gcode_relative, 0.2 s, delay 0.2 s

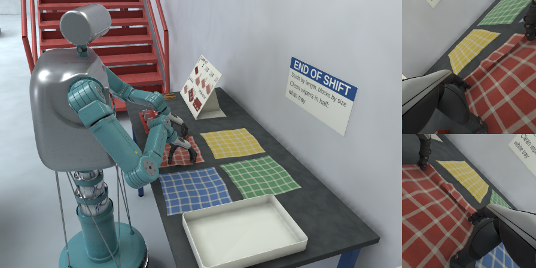R 408 -106 20, -8 0 -100, 100 -2 -8, 88, tips 15 -4 124, 21 98 125, 4 100 125. L 436 111 24, -8 0 -100, -100 1 8, 85, tips 15 4 125, 21 -95 127, 4 -99 125. Base. Camera 105 -1269 834, 28 83 -49, 95 -31 2

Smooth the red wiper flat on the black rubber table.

T1 G91 G1 X1.4 Y0.8 Z0.2 A0.0 B0.0 C0.0 S76.3
T1 M100 (thumb) 0.0 -2.4 -0.3
T1 M100 (index) 0.0 0.5 -0.2
T1 M100 (middle) -0.2 -3.7 -0.1
T2 G91 G1 X-0.9 Y-0.1 Z0.0 A0.0 B0.0 C0.0 S74.9
T2 M100 (thumb) 0.0 -6.2 0.5
T2 M100 (index) -0.1 0.5 1.3
T2 M100 (middle) 0.0 2.6 0.0
